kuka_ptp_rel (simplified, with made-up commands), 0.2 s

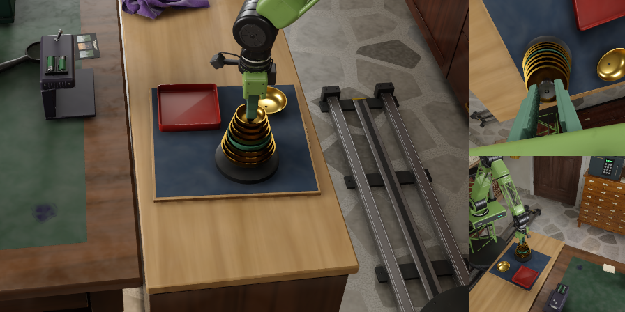R joints -5 29 115 0 35 164, 739 57 168, 0 0 -100, 36 -93 0, 25. Torso joints 581. Camera 399 1276 1332, 20 -67 -72, -94 -34 5

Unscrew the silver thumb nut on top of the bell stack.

PTP_REL {A1 -0.08, A2 0.00, A3 0.04, A4 -0.14, A5 -0.04, A6 -6.78}
GRIP(20.6)
